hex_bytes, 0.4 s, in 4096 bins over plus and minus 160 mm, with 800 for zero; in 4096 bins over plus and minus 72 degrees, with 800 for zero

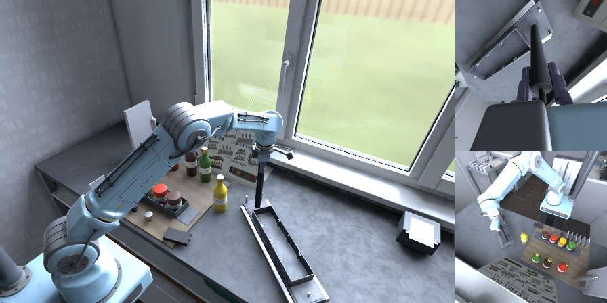R 137 636 774, 0 100 0, 7 0 100, 25. Base. Camera 886, 1 58 81, 100 -1 0

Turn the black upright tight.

80B7FC8018038008B8FFF800800800
